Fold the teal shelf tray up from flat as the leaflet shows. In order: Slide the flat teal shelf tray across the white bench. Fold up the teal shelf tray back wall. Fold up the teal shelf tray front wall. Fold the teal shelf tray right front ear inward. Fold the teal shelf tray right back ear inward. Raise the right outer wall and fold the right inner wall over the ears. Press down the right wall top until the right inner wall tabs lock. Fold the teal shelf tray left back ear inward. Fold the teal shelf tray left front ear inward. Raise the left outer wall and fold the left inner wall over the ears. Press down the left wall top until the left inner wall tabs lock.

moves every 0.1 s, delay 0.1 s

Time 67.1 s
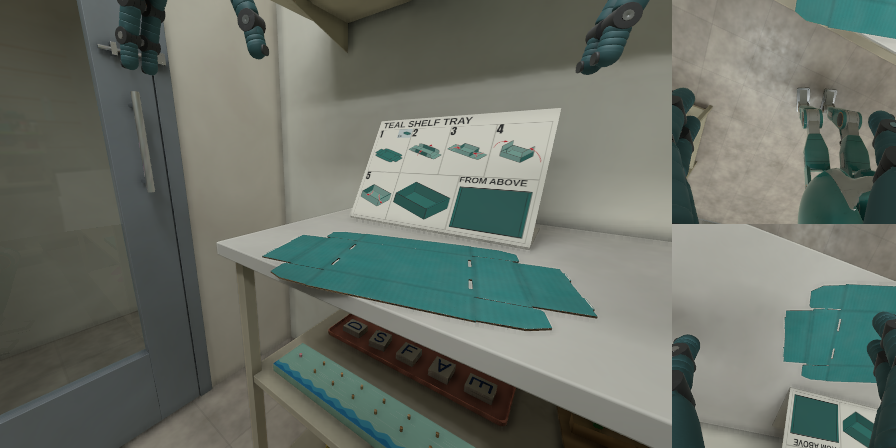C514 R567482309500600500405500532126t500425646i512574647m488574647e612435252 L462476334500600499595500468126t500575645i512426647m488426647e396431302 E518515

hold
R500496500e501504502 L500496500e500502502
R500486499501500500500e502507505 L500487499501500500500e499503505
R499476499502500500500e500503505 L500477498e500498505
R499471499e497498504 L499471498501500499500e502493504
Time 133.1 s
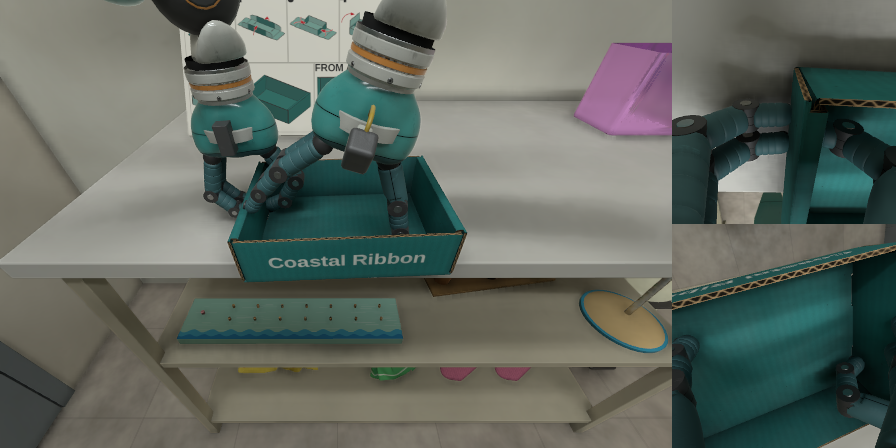C540 R498551314474596501404474512126t500425645i512584642m488584642e580471293 L472560329505600501600495503005t500520630i512498629m488498630e411473291 E500540

R508520500498502485500i500465511m500463511
R508521499497503484500i500463511m500462511
Ri500462511m500460511
Ri500460511m500459511
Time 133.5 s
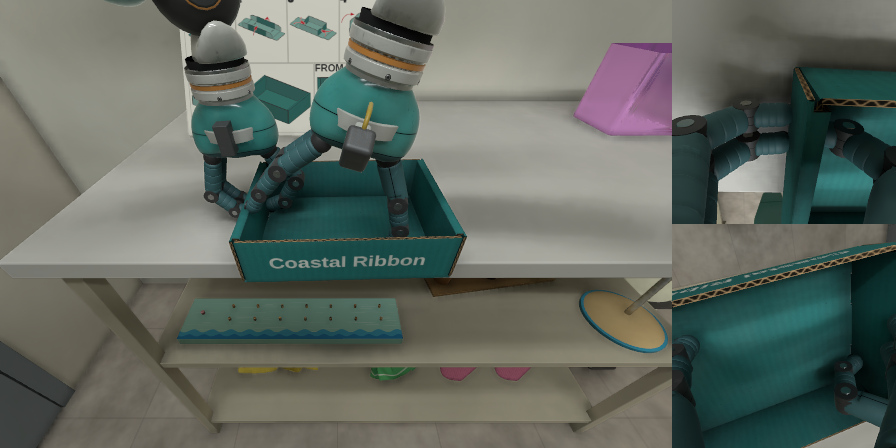C540 R498551314475597502404475512126t500425645i512582643m488582643e579470293 L472560329505600501600495503005t500520630i512498629m488498630e411473291 E500540

Ri500459510m500458510 Li500504499m500505498
R508522500i500458510m500457509 Lt500492496
R505514499496502488500i500457510m500456510 Lt500488493i500507496m500508495
R500503499496502491500i500457509m500456509 Lt500486492i500508495m500509494
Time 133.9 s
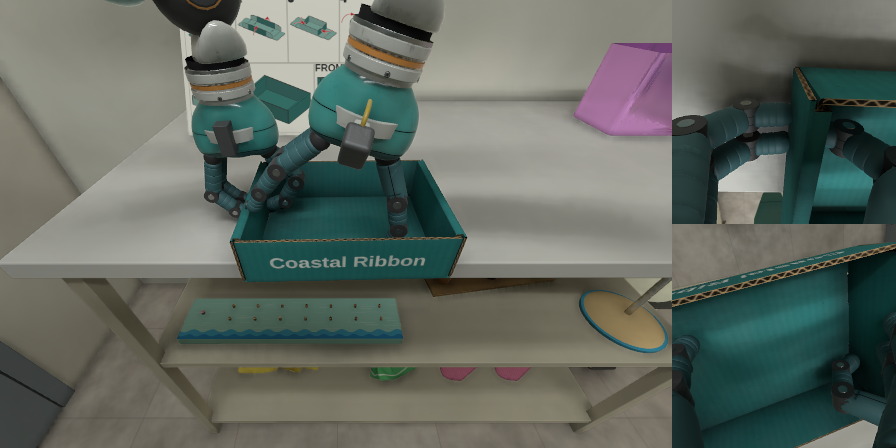C540 R498551314475597502404475513126t500425645i512582643m488564649e579470293 L472560329505600501600495503005t500520630i512498629m488498630e412473291 E500540

R494488499498502495500i500453511m500510499e486488504 Lt500484492i500510495m500511495
R493478499499501497500i500457508m500529495e490482503
R497471501499500498500i500501500m500531494 L500501503
R509471504499500497500i500528495 L500502507500501501500
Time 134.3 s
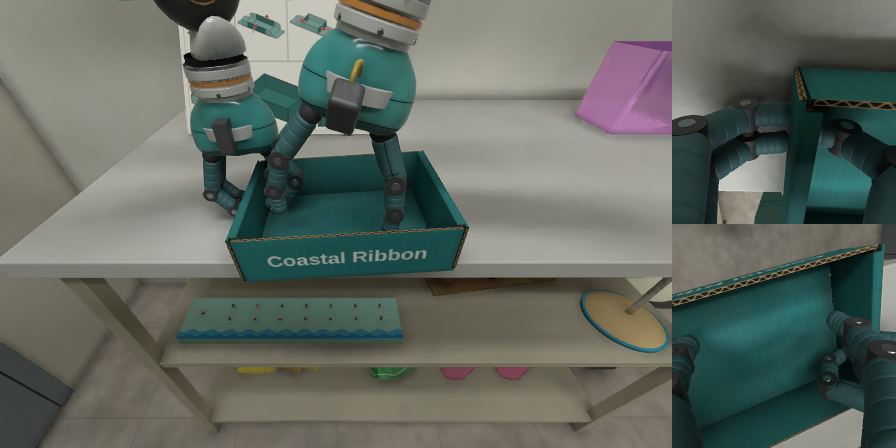C540 R495543314474597500404475514108t500425645i512539654m488561651e579466293 L472560329505600500600495503004t500519630i512498630m488498630e411472291 E500540

R522473508500500496500i500533494m500508497 L501502513
R531475510500500495500i500522494 L501502518500501502500
R535477512499500495500i500511496 L501502520500502502500
R537480512499500495500 L501502520500502502500
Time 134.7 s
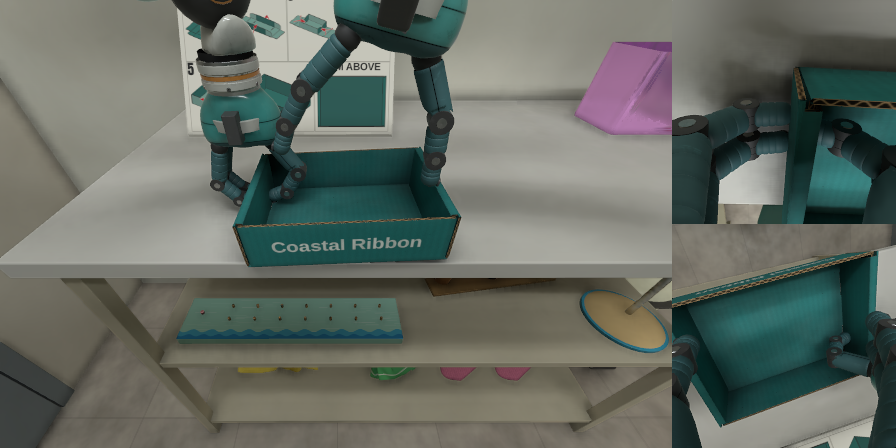C540 R506531317480598500403480514126t500425645i512571648m488573647e584459291 L472560335503600500600497501004t500519630i512498630m488498631e415473292 E500540

R532484511500500496500e516486491 L501501518500501502500
R525488508500500497500t500500501 L501501514500501502500
R515493505 L500502508
Lt500485491i500511494m500512493
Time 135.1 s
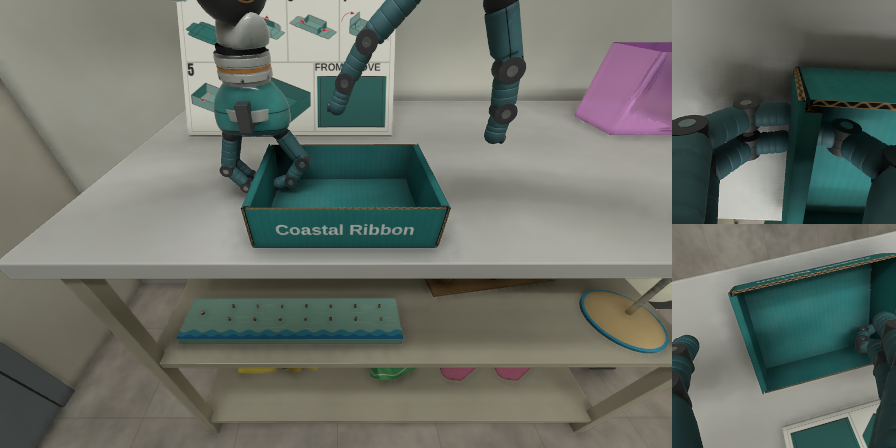C540 R519524321485599500402485515126t500425645i512574647m488574647e591453287 L472560342500600500600500499004t500519631i512498630m488498631e422474293 E500540

R500501500500500499500
R500502500 L500502500
Lt500487493i500509494m500510494
R506499497 Lt500494497i500504498m500504498
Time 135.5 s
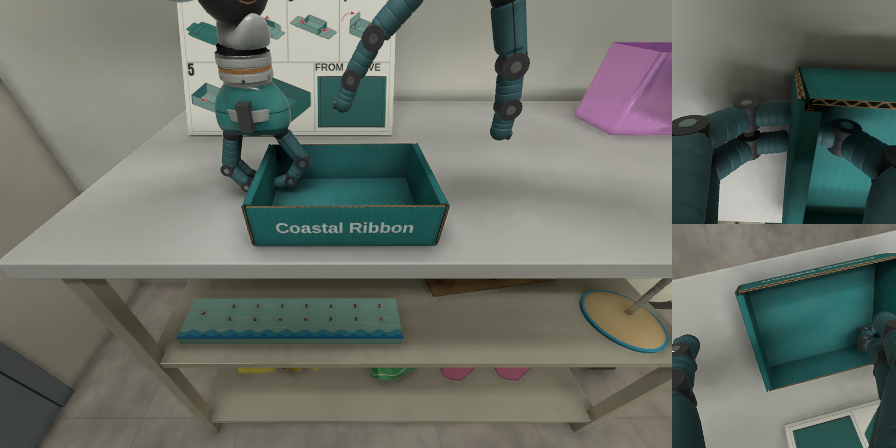C540 R519524321486599500402486514126t500425646i512574647m488574647e592452287 L472560342500600500600500499004t500519631i512498631m488498631e422475293 E500540

R512496493 Lt500501500i500499500m500499500
R518493489 Lt500502500i500498500m500498500
R523492487 L500501500t500503500i500497500m500497500
R525490486 L500491500t500504499i500496500m500496500
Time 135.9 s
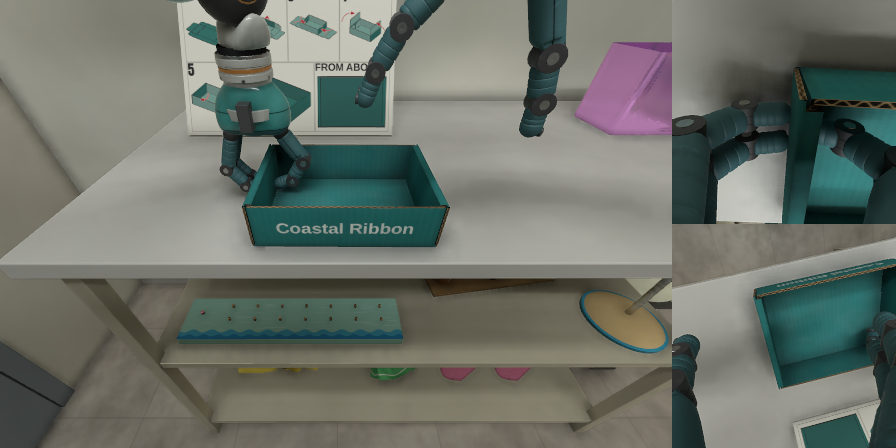C540 R525521318486599500402486514126t500425646i512574647m488574647e597451284 L472560342500600500600500499008t500521631i512497631m488497631e422475293 E500540

R525490486 L500476500t500508500i500484500m500484500
R521491488 L500463500t500513500i500482499m500479499
R516494490 L499458499t500500499i500490500m500489500
R509497494 L496461493t500499499i500493500m500493500
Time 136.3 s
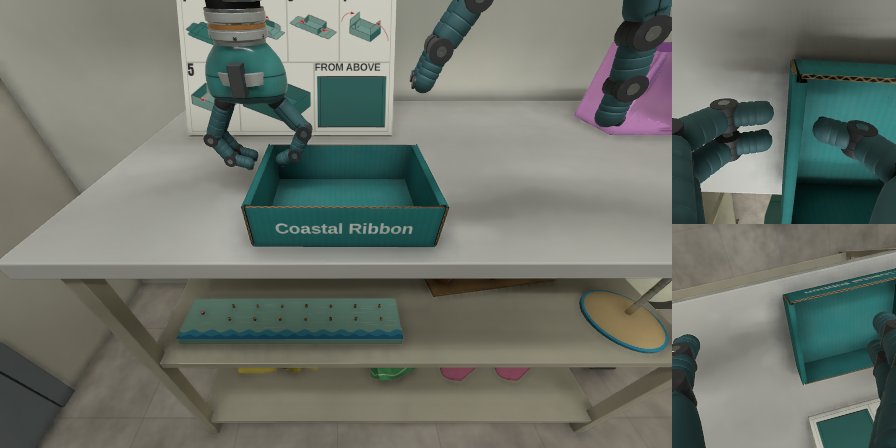C540 R535517312486599500402486514126t500425646i512574647m488574647e607448277 L472548342500600501600500499032t500531631i512482630m488481631e420469293 E500540

L492467485t500504501i500488500m500490500
R500501500 L486473475t500510508i500480509m500482509
L481476468t500524515i500476515m500477515
L481480468t500524513i500475514m500475514
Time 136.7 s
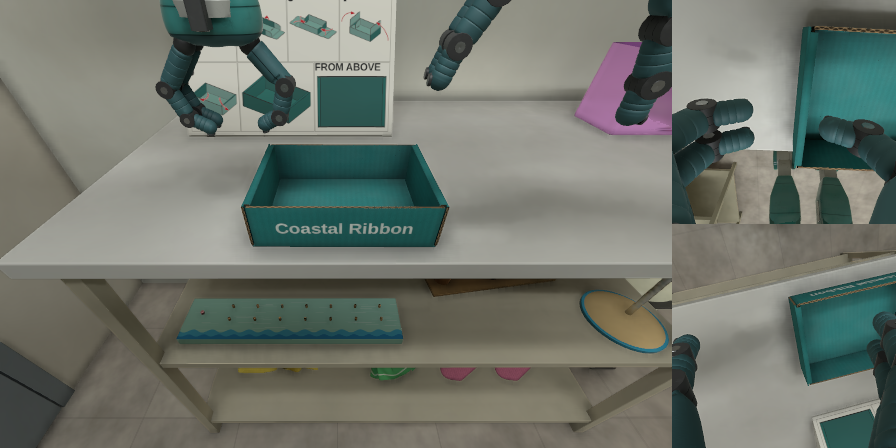C540 R536517311486599500402486514126t500425646i512574647m488574647e609448275 L468534334500600501600500499052t500536635i512467636m488467636e412459291 E500540

L485484473t500527507i500473507m500473507
L491491484t500521503i500473502m500473502
L497497494t500517500i500484501m500484501
Lt500511499i500489500m500488499
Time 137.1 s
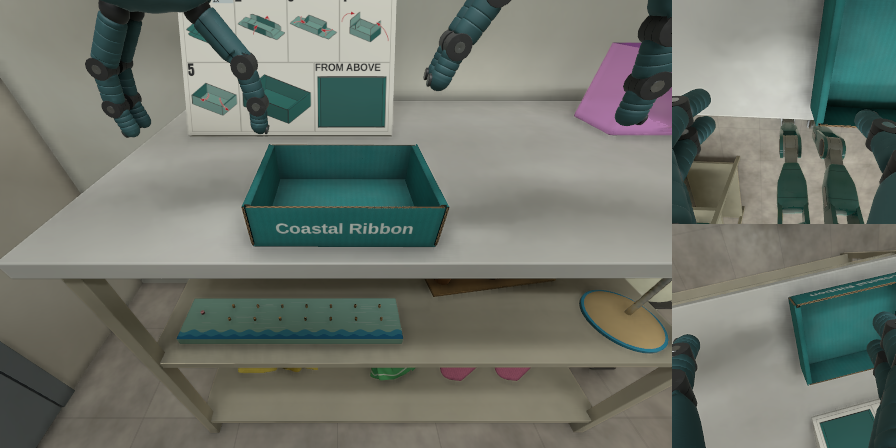C540 R536517311486599500402486514126t500425646i512574647m488574647e609448275 L462528325500600501600500499117t500568646i512433647m488433647e401454285 E500540

Li500495500m500495500
hold
Lm500499500
hold
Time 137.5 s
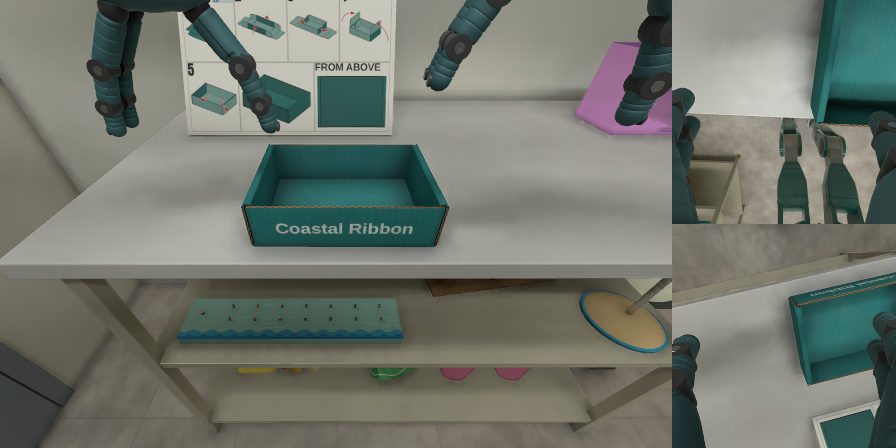C540 R536517311486599500402486514126t500425646i512574647m488574647e609448275 L462528325500600500600500499126t500575645i512426646m488426647e401453285 E500540

hold
hold
hold
hold
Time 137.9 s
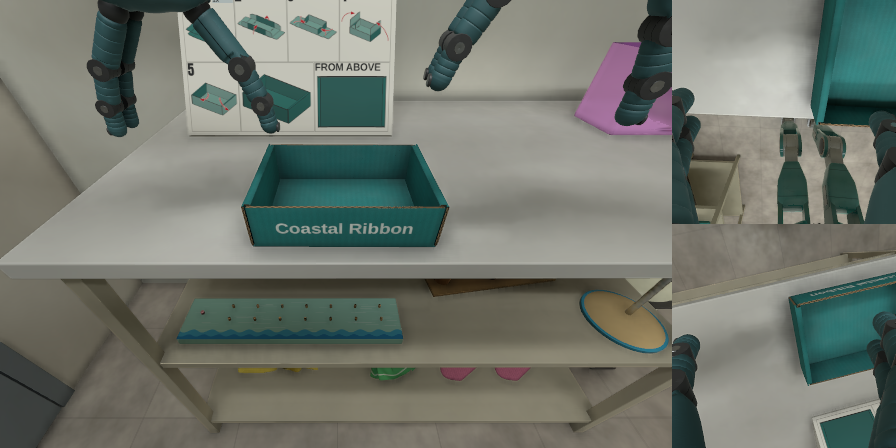C540 R536517311486599500402486514126t500425646i512574647m488574647e609448275 L462528325500600500600500499126t500576645i512426646m488426647e401454285 E500540

hold
hold
hold
hold
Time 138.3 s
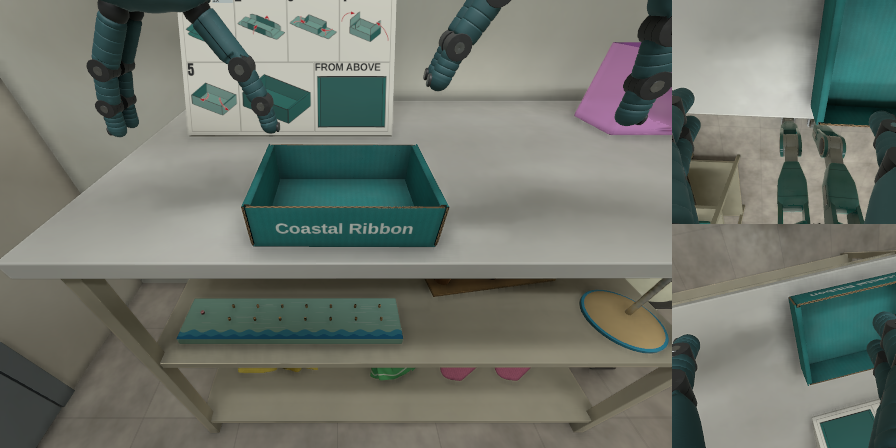C540 R536517311486599500402486514126t500425646i512574647m488574647e609448275 L462528325500600500600500499126t500576645i512426646m488426647e401454285 E500540

done
